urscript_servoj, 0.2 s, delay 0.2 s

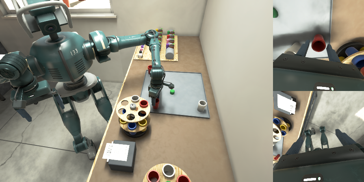R joints 123 36 -95 103 -61 97 -111, 398 -123 333, 0 0 -100, 0 -100 0, 110. L joints 71 84 -84 113 83 -79 -116, 362 406 69, -1 -1 -100, 57 -82 0, 58. Torso joints 357. Base. Camera 905 37 777, -66 30 -69, 46 88 -6
servoj([2.1405, 0.6196, -1.6584, 1.8032, -1.0631, 1.7017, -1.9440]) # right
rq_move(0) # right
servoj([1.2312, 1.4724, -1.4583, 1.9797, 1.4569, -1.3799, -2.0233]) # left
rq_move(120) # left
set_torso([0.357])
set_base([0.000, 0.000, 0.0000])

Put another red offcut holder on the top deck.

rq_move(180) # left
set_base([0.000, 0.000, 0.0001])
